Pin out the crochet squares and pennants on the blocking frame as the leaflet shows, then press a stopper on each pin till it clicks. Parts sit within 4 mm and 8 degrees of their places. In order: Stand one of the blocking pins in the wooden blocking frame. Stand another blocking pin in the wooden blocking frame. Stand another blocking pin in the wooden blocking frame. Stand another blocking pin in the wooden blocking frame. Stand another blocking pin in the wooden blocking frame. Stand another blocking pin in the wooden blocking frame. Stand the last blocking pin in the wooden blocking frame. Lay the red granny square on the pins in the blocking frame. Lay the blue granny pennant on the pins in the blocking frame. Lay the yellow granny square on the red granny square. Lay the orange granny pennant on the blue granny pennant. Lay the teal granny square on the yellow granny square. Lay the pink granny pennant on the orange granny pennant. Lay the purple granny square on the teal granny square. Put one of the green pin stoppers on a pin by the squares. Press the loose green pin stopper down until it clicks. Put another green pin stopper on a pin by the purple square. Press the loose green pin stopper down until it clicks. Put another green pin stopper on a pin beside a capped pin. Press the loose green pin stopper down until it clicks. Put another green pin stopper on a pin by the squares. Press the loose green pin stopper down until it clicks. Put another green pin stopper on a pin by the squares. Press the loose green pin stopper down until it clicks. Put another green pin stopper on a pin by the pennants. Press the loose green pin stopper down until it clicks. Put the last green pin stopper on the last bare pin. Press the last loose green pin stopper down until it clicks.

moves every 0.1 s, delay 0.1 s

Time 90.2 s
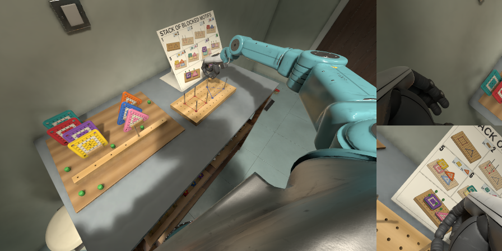C552 R526608412491599504431490572000t517537606i519553608m507544566e579550330 L374533285500600500555500416023t515472624i524435625m506435625e380541220 E467552

R500506500
R500506500
R500504500
hold
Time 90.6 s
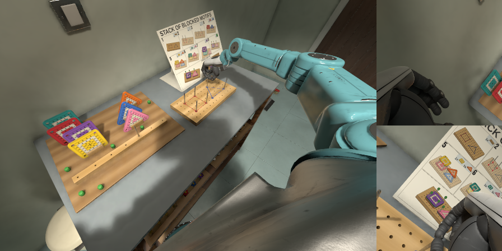C552 R526610412491599504431490572000t517537606i519553608m507544566e578551330 L374533285500600500555500416023t515472624i524435625m506435625e380541220 E467552

hold
Rt501502499i500498499
Rt500501500i500499500
Rt500499500i500501500
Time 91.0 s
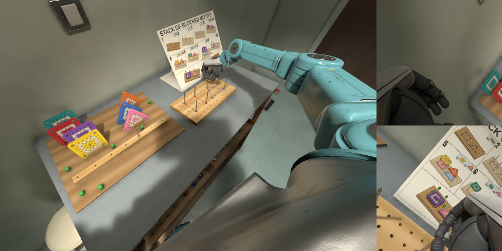C552 R526611412491599504431490572000t518537606i519553608m507544566e578552330 L374533285500600500555500416023t515472624i524435625m506435625e380541220 E467552

Rt500498500i500502500
Rt500498500i500502500
Rt500497500i500503499
Rt500494500i499508500m500500502
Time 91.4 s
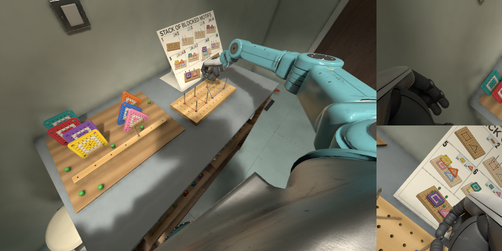C552 R526611412491599504431490572000t517535606i519555608m507544566e578552330 L374533285500600500555500416023t515472624i524435625m506435625e380541220 E467552

Rt500493501i499509500m500500505
Rt500497500i499507500m500500506
Rm500500505
hold
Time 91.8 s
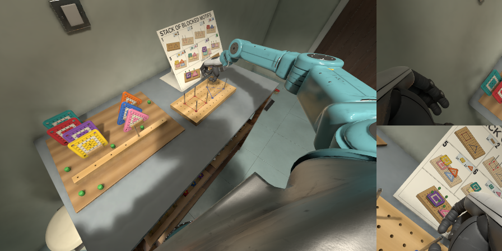C552 R526611412491599504431490572010t517529607i518564608m507544572e578552330 L374533285500600500555500416023t515472624i524435625m506435625e380541220 E467552

hold
R500492500m500500501
R500481500
R500470499500499500500
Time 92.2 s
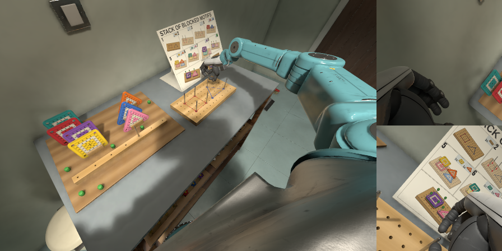C552 R526608412491599504431490572010t517529606i518565608m507544574e578551330 L374533285500600500555500416023t515472624i524435625m506435625e380541220 E467552

R497465496
R485471484500497500500
R473482471500494500500e512488497
R466492464500492500500
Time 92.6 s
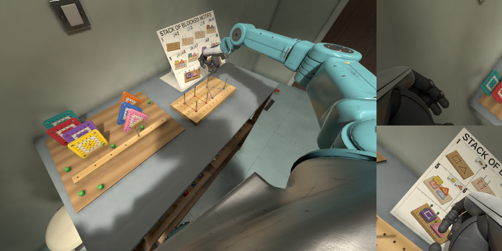C552 R521596407491599504429490570010t517529606i518565608m507544574e582546330 L374533285500600500555500416023t515472624i524435625m506435625e380541220 E467552

R464497462500492500500
R463500461500491500500
R463500461500491500500
R463499461500492500500
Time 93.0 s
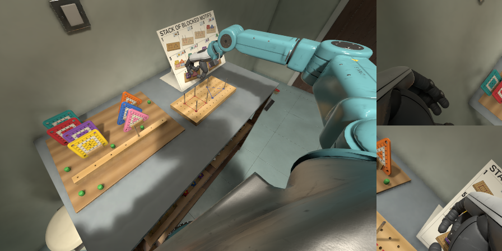C552 R506594391490599504421490560010t517529606i518565608m507544574e585544329 L374533285500600500555500416023t515472624i524435625m506435625e380541220 E467552

R464499461500492500500
R464499461500491501500e491499504
R463499461500491501500
R463499461500492500500
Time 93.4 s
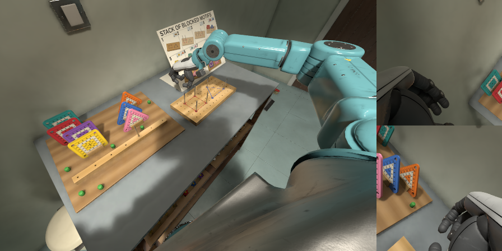C552 R491594375489599503414489550010t517529606i518565608m507544574e582545330 L374533285500600500555500416023t515472624i524435625m506435625e380541220 E467552

R463500461500492500500
R463499462500492500500
R464499461501492500500
R464499461501491500500e474502507
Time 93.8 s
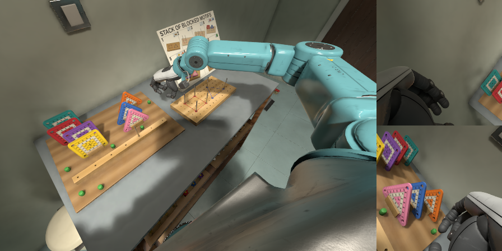C552 R475594358490599503409489540010t517529606i518565608m507544574e574546333 L374534285500600500555500416023t515472624i524435625m506435625e380541220 E467552

R464499461500491500500e471500507
R463499462500492500500
R464500462500492500500
R468506466501493500500
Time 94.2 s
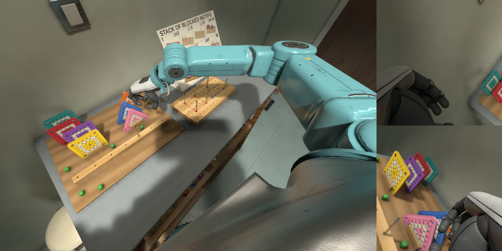C552 R459593342489599502405489528010t517529606i518565608m507544574e562547335 L374533285500600500555500416023t515472624i524435625m506435625e380541220 E467552

R474512472501494501500
R485517483500496501500
R494517493
R499512498
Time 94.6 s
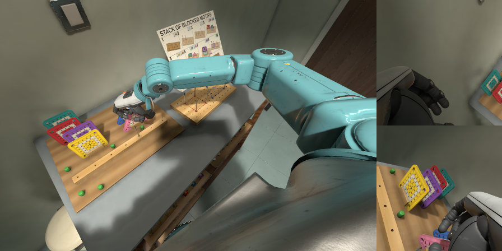C552 R450598332489599502403489521010t517529606i518565608m507544574e552551335 L374533285500600500555500416023t515472624i524435625m506435625e380541220 E467552

R499504500500500500500
hold
hold
R500506501
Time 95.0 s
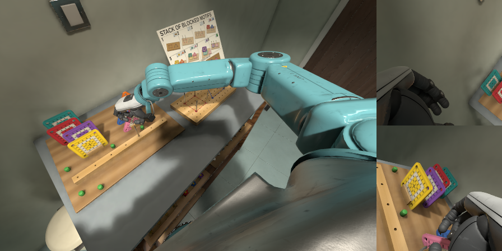C552 R450600332489599502403489521010t517529606i518565608m507544574e551553335 L374533285500600500555500416023t515472624i524435625m506435625e380541220 E467552

R500513501
R500517501
R499517501t500503500i500497500
R500516500t500505500i500495500
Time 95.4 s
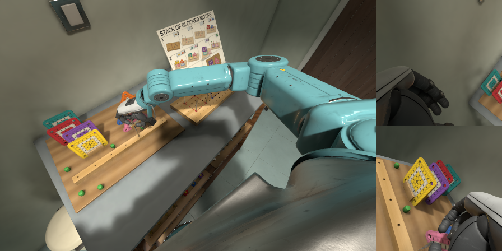C552 R450606332489599502403489521010t517529606i518565608m507544574e551555334 L374533285500600500555500416023t515472624i524435625m506435625e380541220 E467552

R500513500
R500507500i500496500
Ri500498500
Rt500498500
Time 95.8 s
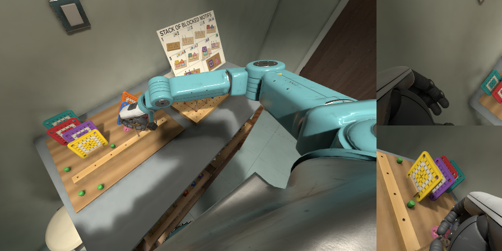C552 R450610332489599502403489521002t517534606i518559608m507544574e551558334 L374533285500600500555500416023t515472624i524435625m506435625e380541220 E467552

Rt501500499i501497499m500500499
Rt500501500i500498500m499500500
Rt500504500i501495500
Rt500504500i501495500m500500501
Rt500504500i501495500
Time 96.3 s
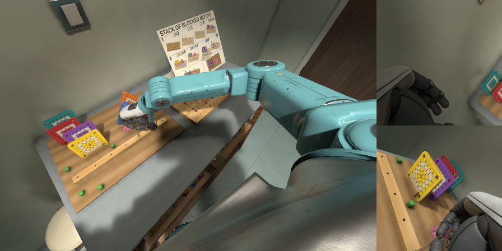C552 R450610332489599502403489521000t518535606i519556608m506544574e551558334 L374533285500600500555500416023t515472624i524435625m506435625e380541220 E467552

Rt500498500i500499500
Rt500500499i500498498m500500499
Rt500501498m500500497
Rt500503499i500498499
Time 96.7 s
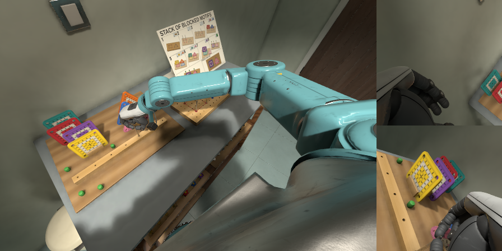C552 R450610332489599502403489521000t518535606i519553608m506544574e551558334 L374533285500600500555500416023t515472624i524435625m506435625e380541220 E467552

Rm500500497
Rm500500497
Ri500497499m500500497
Rt501503499m500500497
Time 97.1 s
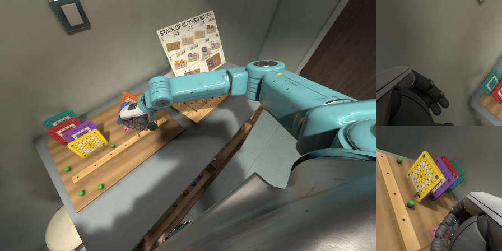C552 R450610332489599502403489521000t517537606i519553608m507544570e551558334 L374533285500600500555500416023t515472624i524435625m506435625e380541220 E467552

R500499500m500500497e499496501
R500491500
R500482500
R503474502
